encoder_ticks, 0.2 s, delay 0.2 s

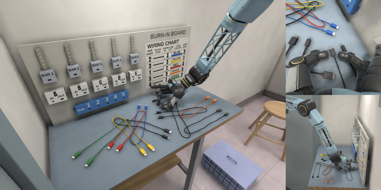R joints 16 91 13 66 59 46 -66, 820 114 12, 15 76 -63, 99 -7 15, 25, tips 0 -26 158, 30 124 157, 0 23 160, -30 122 160. Torso joints 773. Camera 146 392 505, 83 -22 -51, -27 -96 -3
2224,3083,2192,2798,2721,2573,1293,25,0,-26,158,30,124,157,0,23,160,-30,122,160,773

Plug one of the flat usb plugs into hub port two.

2225,3087,2192,2792,2721,2573,1294,23,0,-23,158,30,124,157,0,21,160,-30,125,157,773
